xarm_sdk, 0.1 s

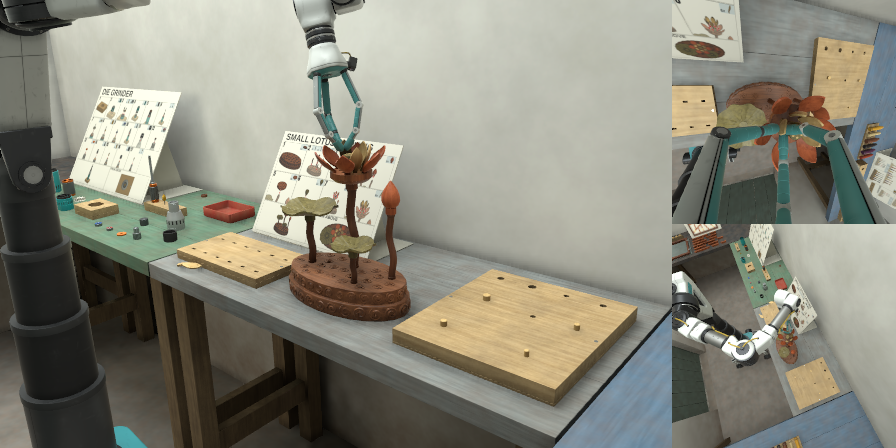R 525 -311 315, -7 -32 -94, -41 -86 32, 5, tips 0 -14 198, 6 2 200, -6 2 200. Base. Camera -303 -1208 543, 63 71 -31, 74 -68 -4
arm.set_servo_cartesian([525.3, -311.3, 315.0, 161.1, -4.1, -24.0])
arm.set_gripper_position(23)
arm.move_thumb(0.0, -14.4, 198.3)
arm.move_index(5.6, 2.0, 200.5)
arm.move_middle(-5.5, 2.2, 200.2)
base.move(0.0, 0.0, 0.0)

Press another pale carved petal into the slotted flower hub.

arm.set_servo_cartesian([525.4, -310.6, 318.0, 161.1, -4.1, -23.9])
arm.set_gripper_position(37)
arm.move_thumb(0.0, -16.3, 198.3)
arm.move_index(7.6, 3.0, 200.5)
arm.move_middle(-7.5, 3.2, 200.1)
